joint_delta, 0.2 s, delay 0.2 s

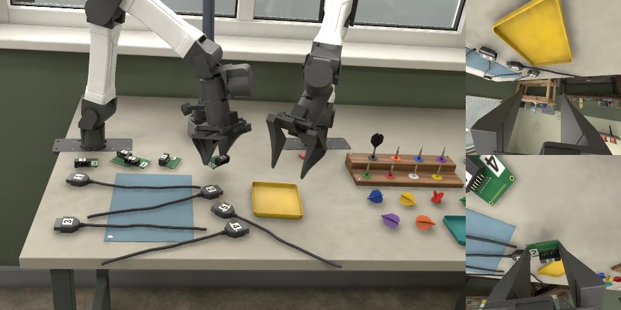R joints 64 7 114 42 99 25, 211 -9 847, 27 20 -94, -61 79 0, 54. L joints 24 -15 133 16 77 -14, 360 135 901, 55 -49 -68, 68 73 2, 69. Camera 1352 -203 1500, -86 18 -49, 16 98 8

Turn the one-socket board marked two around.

R503500496534547658490
